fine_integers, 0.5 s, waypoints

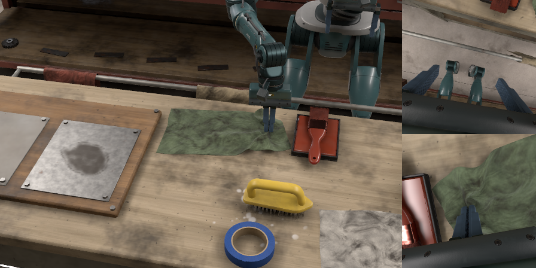R 671 -160 883, 22 4 -97, 10 -99 -2, 3. L 416 24 1057, 0 0 -100, 0 -100 0, 110. Camera 1872 -55 1902, -73 -18 -66, -22 98 -2
67076,-16023,88282,-30896,-1515,-3473,252,41612,2443,105748,31413,38,14,11000

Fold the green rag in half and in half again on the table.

67064,-15962,87671,-31090,-1673,-3554,524,41616,2466,105740,31409,38,18,11000
